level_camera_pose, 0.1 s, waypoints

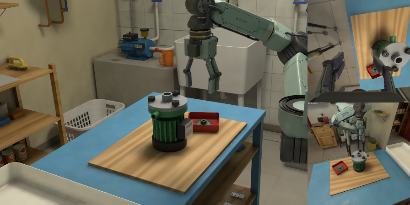R 124 392 1128, 0 100 0, -76 0 64, 80. Base. Camera 676, -2 37 93, 100 6 0
R531598532500600500424500564080 B500500500

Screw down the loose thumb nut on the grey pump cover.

done
